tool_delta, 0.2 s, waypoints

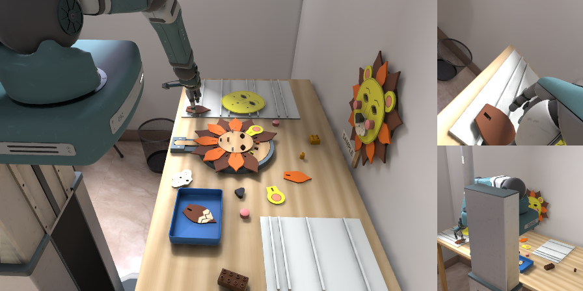R -89 659 1083, 11 99 -1, 9 0 100, 45, tips 15 5 124, 15 88 125, 7 43 74. Base. Camera 695, 0 62 78, 100 0 0

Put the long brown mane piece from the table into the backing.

R502500509500500500501t500500500i500500500m500500500 B500500500
